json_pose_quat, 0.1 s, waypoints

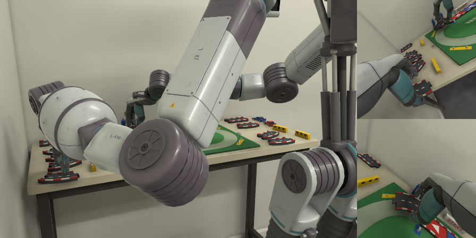R 664 351 48, 18 10 -98, 95 25 20, 47, tips 21 22 153, 30 89 155, 6 90 155. L 346 640 42, 1 0 -100, -100 -5 -1, 66, tips 21 -15 153, 30 -101 155, 6 -101 155. Base. Camera -653 627 418, 91 -33 -25, -34 -94 -1
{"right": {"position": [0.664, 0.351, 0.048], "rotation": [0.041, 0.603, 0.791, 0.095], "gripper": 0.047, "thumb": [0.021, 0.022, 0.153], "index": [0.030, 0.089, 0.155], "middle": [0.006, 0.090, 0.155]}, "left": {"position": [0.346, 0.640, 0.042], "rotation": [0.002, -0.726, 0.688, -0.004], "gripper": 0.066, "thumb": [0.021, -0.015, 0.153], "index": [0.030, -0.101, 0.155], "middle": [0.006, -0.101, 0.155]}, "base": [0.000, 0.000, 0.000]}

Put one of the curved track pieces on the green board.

{"right": {"position": [0.659, 0.350, 0.035], "rotation": [0.040, 0.598, 0.795, 0.097], "gripper": 0.033, "thumb": [0.022, 0.035, 0.151], "index": [0.030, 0.082, 0.153], "middle": [0.006, 0.087, 0.154]}, "left": {"rotation": [-0.003, -0.726, 0.688, 0.000], "thumb": [0.022, -0.014, 0.153], "index": [0.030, -0.101, 0.154]}, "base": [0.000, 0.000, 0.001]}
